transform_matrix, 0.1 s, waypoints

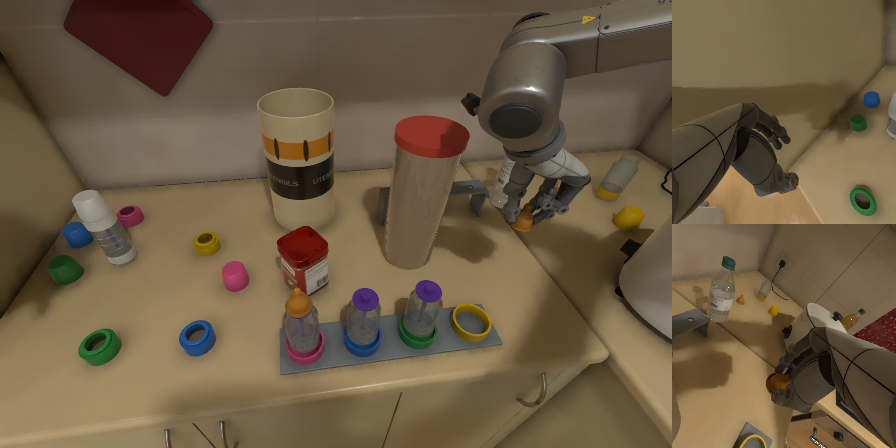R 489 -365 208, 1 0 -100, 9 -100 1, 22, tips 15 30 135, 26 68 135, 7 69 135, -11 45 63. L 431 425 283, 0 0 -100, -26 -97 0, 46, tips 13 -20 134, 26 -82 136, 7 -82 136, -11 -43 71. Base. Head -8 42. Camera 137 -12 546, 73 -10 -67, -14 -99 0
right matrix: 0.995 0.094 0.013 0.489 0.094 -0.996 -0.005 -0.365 0.012 0.006 -1.000 0.208; gripper: 0.022; thumb: 0.015 0.030 0.135; index: 0.026 0.068 0.135; middle: 0.007 0.069 0.135; ring: -0.011 0.045 0.063
left matrix: 0.965 -0.261 0.001 0.431 -0.261 -0.965 0.000 0.425 0.001 0.000 -1.000 0.283; gripper: 0.046; thumb: 0.013 -0.020 0.134; index: 0.026 -0.082 0.136; middle: 0.007 -0.082 0.136; ring: -0.011 -0.043 0.071
base: 0.000 0.000 0.000
head: -0.137 0.734

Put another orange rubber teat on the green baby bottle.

right matrix: 0.997 -0.078 0.002 0.461 -0.078 -0.997 -0.002 -0.300 0.003 0.002 -1.000 0.214; gripper: 0.007; thumb: 0.014 0.033 0.133; index: 0.026 0.066 0.135; middle: 0.007 0.067 0.134; ring: -0.011 0.045 0.067
left matrix: 0.965 -0.261 0.001 0.430 -0.261 -0.965 -0.001 0.425 0.001 0.001 -1.000 0.284; thumb: 0.014 -0.019 0.134; index: 0.026 -0.082 0.135; middle: 0.006 -0.082 0.136
base: 0.001 0.000 0.001
head: -0.135 0.731
